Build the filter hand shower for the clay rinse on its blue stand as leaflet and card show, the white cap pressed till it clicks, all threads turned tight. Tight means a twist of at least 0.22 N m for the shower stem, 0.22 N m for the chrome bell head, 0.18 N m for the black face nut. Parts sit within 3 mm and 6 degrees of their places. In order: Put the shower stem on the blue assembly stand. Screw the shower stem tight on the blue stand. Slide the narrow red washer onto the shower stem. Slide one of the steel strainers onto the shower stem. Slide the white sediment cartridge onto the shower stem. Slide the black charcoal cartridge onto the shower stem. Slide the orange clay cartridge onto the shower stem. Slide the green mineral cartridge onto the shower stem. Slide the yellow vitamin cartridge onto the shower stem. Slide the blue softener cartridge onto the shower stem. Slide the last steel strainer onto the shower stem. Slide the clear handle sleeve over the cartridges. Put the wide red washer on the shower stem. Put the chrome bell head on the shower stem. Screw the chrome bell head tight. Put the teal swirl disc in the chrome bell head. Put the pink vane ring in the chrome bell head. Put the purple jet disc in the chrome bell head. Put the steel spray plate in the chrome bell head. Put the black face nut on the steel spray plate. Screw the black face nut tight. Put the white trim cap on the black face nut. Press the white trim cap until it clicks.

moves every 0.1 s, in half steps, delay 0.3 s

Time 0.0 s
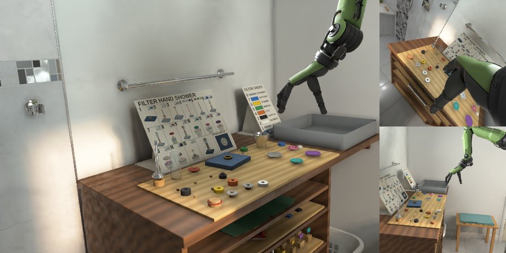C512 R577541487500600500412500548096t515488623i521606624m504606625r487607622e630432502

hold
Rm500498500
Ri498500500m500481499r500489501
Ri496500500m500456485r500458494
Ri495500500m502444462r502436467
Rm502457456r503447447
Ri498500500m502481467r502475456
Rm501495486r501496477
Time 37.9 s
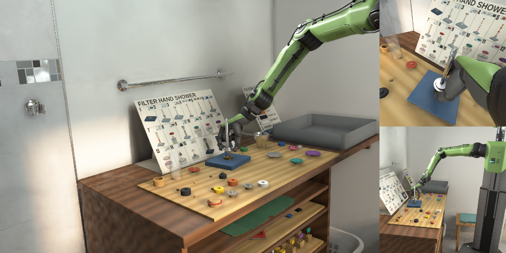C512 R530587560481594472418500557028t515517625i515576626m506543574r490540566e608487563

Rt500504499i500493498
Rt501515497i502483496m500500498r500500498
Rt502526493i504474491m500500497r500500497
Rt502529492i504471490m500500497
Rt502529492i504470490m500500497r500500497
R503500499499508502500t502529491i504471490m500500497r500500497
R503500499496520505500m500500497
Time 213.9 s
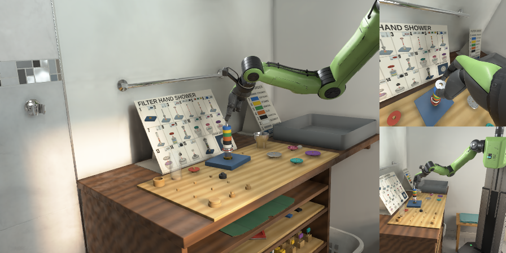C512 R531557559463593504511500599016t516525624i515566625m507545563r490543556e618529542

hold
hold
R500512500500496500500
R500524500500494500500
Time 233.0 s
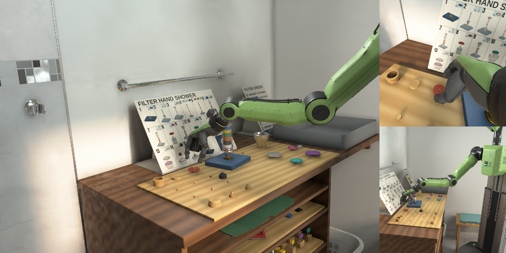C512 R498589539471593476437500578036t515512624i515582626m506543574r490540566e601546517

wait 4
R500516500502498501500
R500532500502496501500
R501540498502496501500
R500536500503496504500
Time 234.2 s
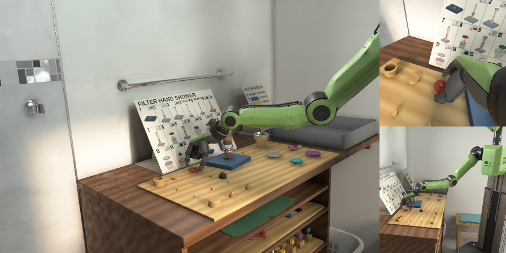C512 R498597539470593477435498576036t515512624i515582626m506543574r490540566e601546517

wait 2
Rt500505500i500497500
Ri500496500
Rt500505500i500495500
Rt500504500i500495500
Rt500504500i500494500
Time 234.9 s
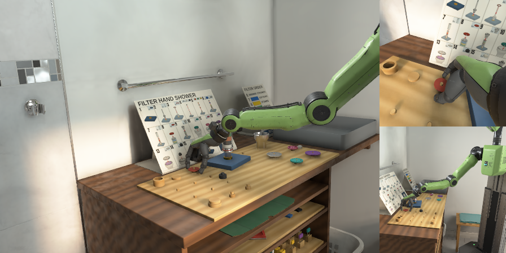C512 R498598539470593477435498576035t515512624i515582626m506543574r490540566e601546517

Ri500494500
Rt500504500i500494500
Rt500504500i500499499
Rt500501500i500496499
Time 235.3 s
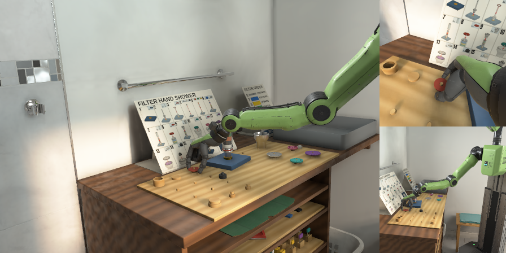C512 R498598539470593477435498576028t515517624i515576626m506543574r490540566e601546517

Rt500505499i501492498m500500499r500500499
Rt500509498i501487498m500500497r500500497
Rt500511498i501486498
R501498498m500500497r500500497
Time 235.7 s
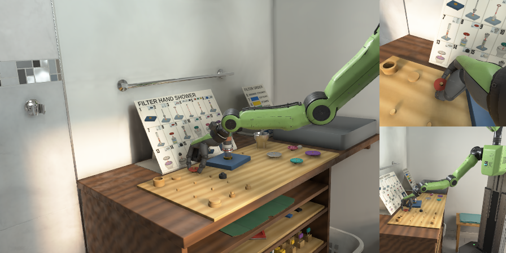C512 R498598539470593477435498576024t515519625i515574625m506543574r490540566e601546517

R501486498499502497500t501510498m500500497r500500497
R500468500497506496500m500500497
R504438502496508498500i502487497m500500497r500500497
R511412505498508499500
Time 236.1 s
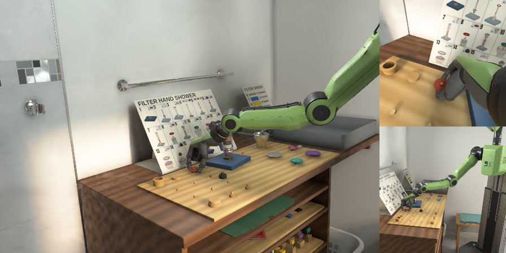C512 R498598539470593477435498576022t515521624i515572626m506543571r490540563e601546517

R523398511500510500500t501511498m500500497r500501497
R536396518500512500500
R550400525500518500500
R561406530500522500500i501490498m500501498r500501498
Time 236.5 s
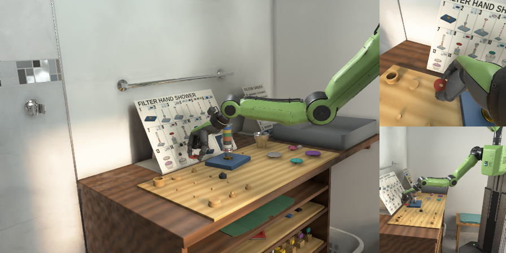C512 R499587540470593477438500579023t515519624i515571625m506543567r490540560e602546518

R574414536500526500500
R583426541499530497500
R590440544499534497500m500501498r500501499
R595454547501538498500
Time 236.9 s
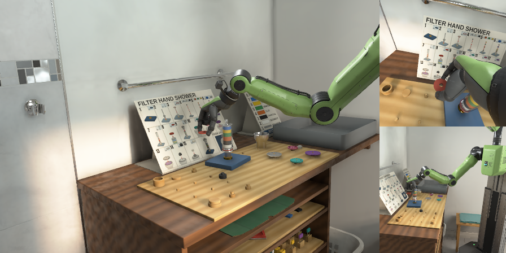C512 R508566545467592481448500586023t515519624i515571625m506544565r490541557e607548524

R592476548500538500500
R582496542500536500500
R555516529499524497500
R528524516
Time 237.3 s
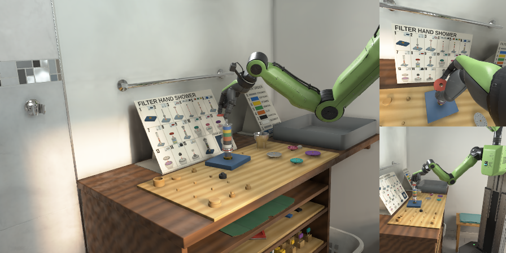C512 R527553554464593489470500595023t515519624i515571625m506545563r490543556e615548535

R508518506501504498500
R504508502
hold
hold
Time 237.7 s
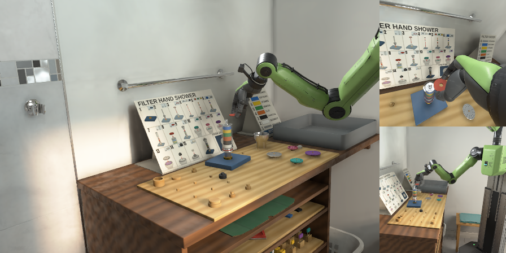C512 R539555561463593495487500599024t515519624i515571625m506545562r490543556e624548541

hold
R498500499500500500500
hold
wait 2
R486500497500496500500
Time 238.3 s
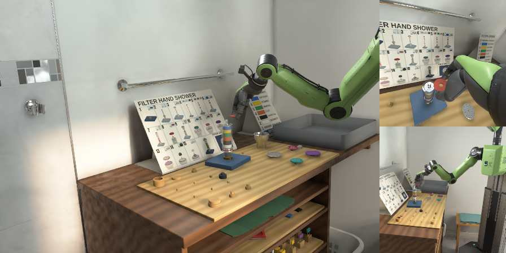C512 R539556561463593495488500599024t515519624i515571625m506545562r490543556e625548541

R471500495500490500500
R462502495500488500500
R462504495500488500500t502512499
R473506496500490500500
R486508497
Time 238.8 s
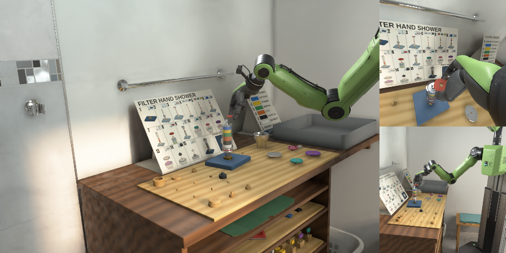C512 R536556561463593494484500599024t515519624i515571625m506545562r490543556e623548540

R496510500
R500512500501498503500
R501510498
R501504498500500500500
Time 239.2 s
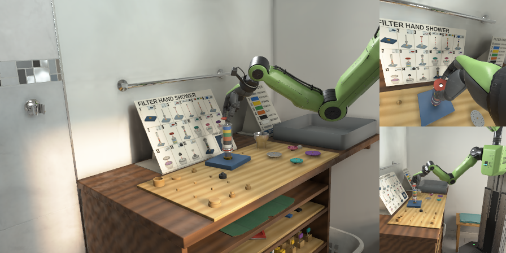C512 R530557560464593491478500598024t516519625i515571625m506545562r490543556e619548538

hold
R500500500
R500502500
R500508500
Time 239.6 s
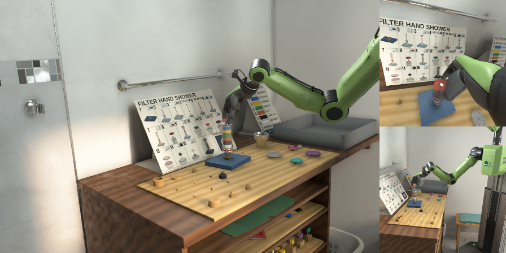C512 R530559560463593491477500597023t516520625i515571625m506545562r490543556e621549538

R500516500500498500500
R500516500
R500514500500498500500
hold
hold
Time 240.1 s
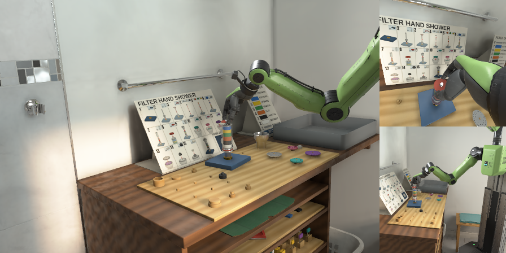C512 R530560560463593491477500597023t516520625i515571625m506545562r490543556e621549537

hold
R500502500
Rt500509498i501492498
Rt500503500i500497500
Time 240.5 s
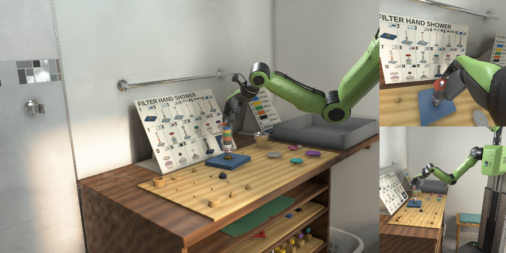C512 R530562560463593491476500597023t516520625i515571625m506545562r490543556e622549537

Rt500499500i500501500
Rt500498500i500502500
Rt500497500i500503500
Rt500496500i500504500
Rt499494500i500506500m500499505r500498504
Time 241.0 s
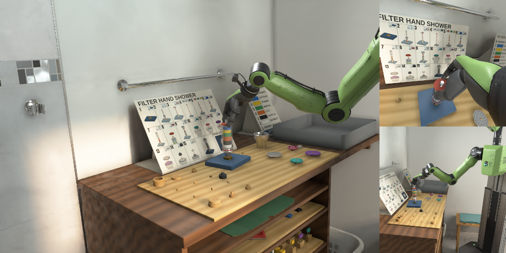C512 R530562560464593491476500597025t516519625i515572626m506545562r490543556e622549537

Rt499497500m500498507r500497506
Rm500498508r500498508
Rm500500506
Rm500500505r500500504
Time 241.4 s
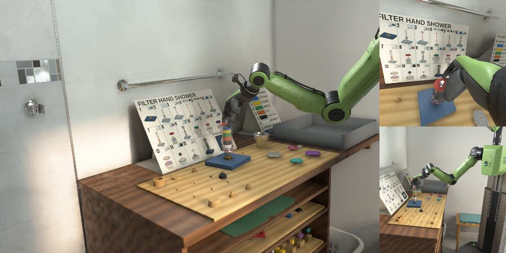C512 R530562560464593491476500597032t516514625i515578626m506544565r490542557e622550537

hold
Rm500500502r500500502
hold
hold
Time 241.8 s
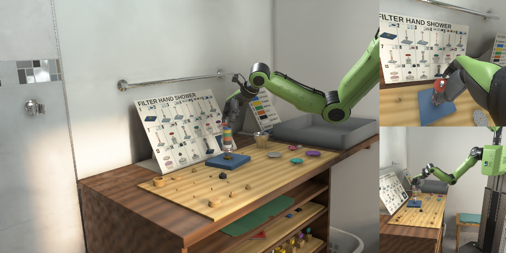C512 R530562560464593491476500597033t515513625i515579626m506543573r490540565e622549537

R507484508502504496500t500492500i500509500
R519470520503508488500t500486500i500515500
R538474545505512476500
R557492570506516465500
R569512587507516459500
R573524592507512454500
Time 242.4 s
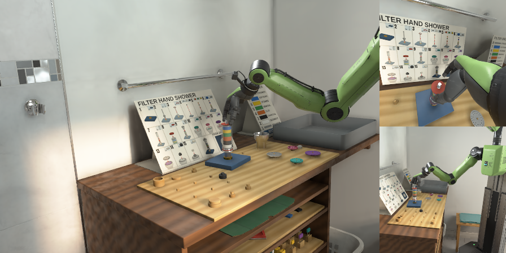C512 R532559562466594493478500598043t515507625i515587626m506543574r490540566e621548539

R576532591507506454500
R575538588506498456500
R573544587506490456500
R570546584507482459500
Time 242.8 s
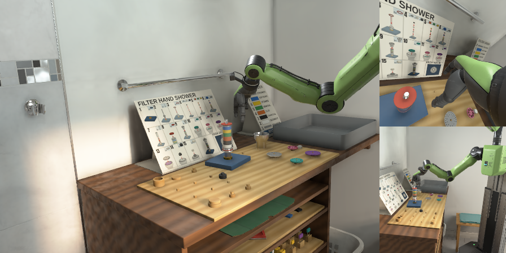C512 R546561578493600499488500599054t515499625i515594626m506543574r490540566e621542546

R562544573509476464500
R553540560508474470500
R537532538507478481500
R523524522505484489500
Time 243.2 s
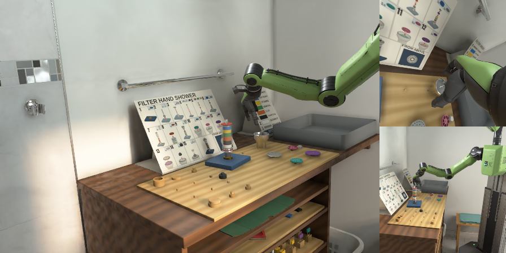C512 R562570596524597504482500598054t515499625i515594626m506543574r490540566e626538553

R509514509503492495500
R503504504
hold
hold
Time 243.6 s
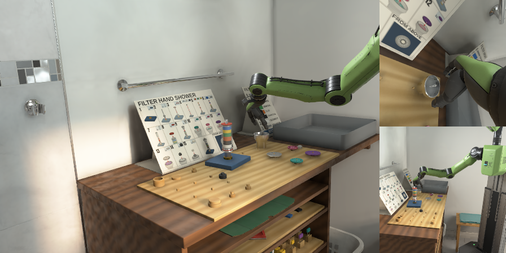C512 R571577606538592513467500594054t515499625i515594626m506543574r490540566e632538556

hold
R501514498500496500500
R500530500500492500500
R500540500500490500500
R500538500500488500500
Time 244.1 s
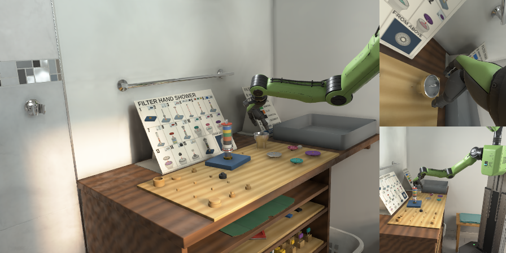C512 R571577607538591514466500594054t515499625i515594626m506543574r490540566e632538556

R501530498500490500500
R500518500500494500500
R498508499
hold
